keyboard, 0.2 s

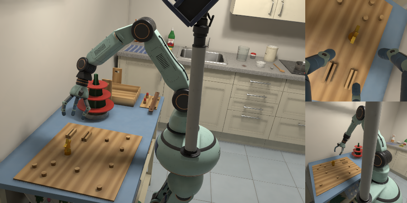R -326 688 1264, -17 90 -41, -96 -5 29, 88, tips 0 -51 147, 46 26 147, -46 27 147. Base. Camera 869, 4 42 91, 100 -10 0

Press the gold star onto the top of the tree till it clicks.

> a5 f28 s32 k2 q4 l1 x12 thumb 0 4 0 index -6 -3 0 middle 2 -2 0
